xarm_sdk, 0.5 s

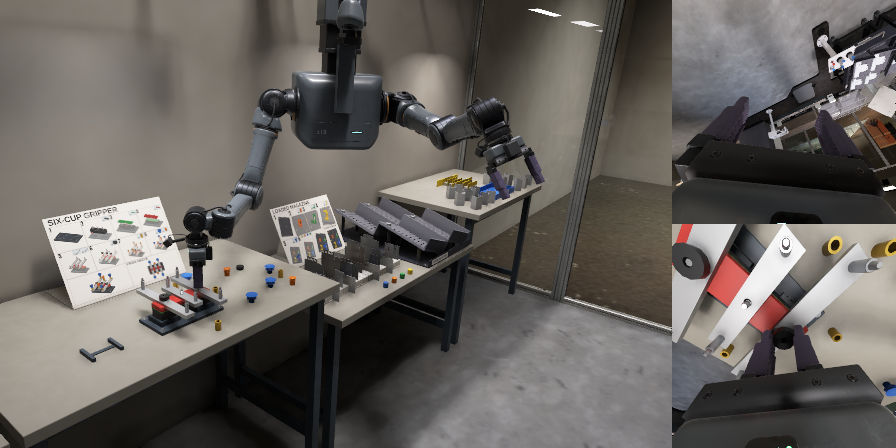R 394 -516 948, 0 0 -100, -100 -3 0, 29. L 807 307 1357, 43 37 -83, -9 93 36, 94. Base. Camera 1965 -464 1658, -92 23 -31, 22 97 5
right.set_servo_cartesian([394.3, -516.5, 948.1, -180.0, -0.2, -88.3])
right.set_gripper_position(259)
left.set_servo_cartesian([807.3, 307.3, 1357.5, 156.2, 25.5, 174.7])
left.set_gripper_position(850)
base.move(0.0, 0.0, 0.0)

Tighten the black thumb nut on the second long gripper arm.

right.set_servo_cartesian([394.2, -516.6, 947.1, -180.0, -0.3, -77.8])
right.set_gripper_position(350)
left.set_servo_cartesian([807.2, 307.2, 1357.1, 156.2, 25.5, 174.7])
base.move(-0.1, 0.0, 0.0)
